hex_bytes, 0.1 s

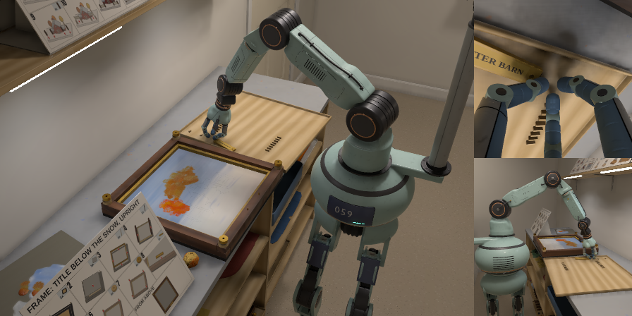R -84 1084 1656, -27 95 15, -74 -31 59, 13, tips 0 -14 146, 12 7 147, -13 7 147. Base. Camera 1110, 1 59 81, 100 -1 0

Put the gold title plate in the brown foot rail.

7F67E27F6800800800E91800800800800800800800800800800800800
